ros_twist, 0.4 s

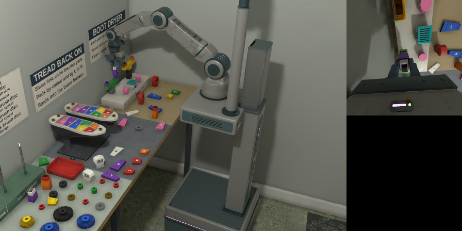R 705 -28 185, 1 0 -100, -100 -8 -1, 26. Base. Camera -484 1774 1174, 35 -78 -52, -91 -42 3

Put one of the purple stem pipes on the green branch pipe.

twist: {linear: {x: 0.001, y: 0.000, z: -0.043}, angular: {x: 0.00, y: 0.00, z: 0.00}}
gripper: {position: 0.000}
cmd_vel: {linear: {x: 0.000, y: 0.000}, angular: {z: 0.000}}
